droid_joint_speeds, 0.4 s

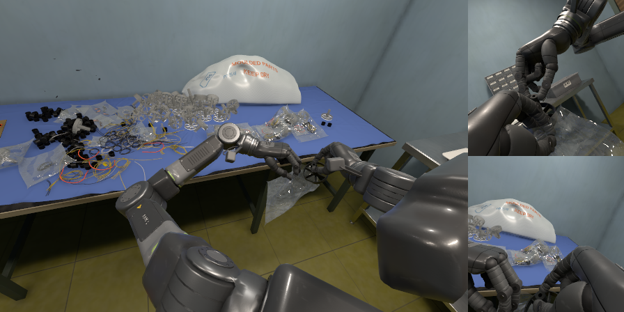R joints 107 17 -83 118 -142 76 -80, 484 120 250, 31 45 -84, 89 17 42, 2, tips 16 35 124, 16 60 125, 6 45 63, -10 36 106, -22 41 51. L joints 49 57 -26 103 131 -61 -48, 470 173 189, 1 -68 -73, -27 70 -66, 0, tips 17 -46 122, 22 -56 121, 4 -58 125, -10 -37 59, -21 -38 54. Torso joints 173. Camera -17 167 633, 70 28 -65, 44 -89 9

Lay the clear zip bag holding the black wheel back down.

[-0.01, -0.10, -0.04, -0.03, -0.03, 0.07, 0.06, 1.00, 0.000, 0.000, 0.000, 0.000, 0.000, 0.000, 0.000, 0.000, 0.000, 0.000, 0.000, 0.000, 0.000, 0.000, 0.000, 0.00, 0.00, 0.00, 0.00, 0.00, 0.00, 0.00, 1.00, 0.000, 0.000, 0.000, 0.000, 0.000, 0.000, 0.000, 0.000, 0.000, 0.000, 0.000, 0.000, 0.000, 0.000, 0.000, 0.000]
